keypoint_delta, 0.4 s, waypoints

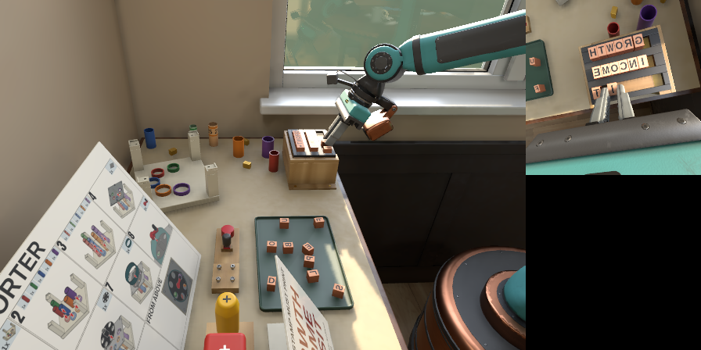R 185 462 854, -47 88 -3, -5 0 100, 14. Camera 572, 2 56 83, 100 -3 0

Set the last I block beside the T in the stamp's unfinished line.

R500506500499500514501500486
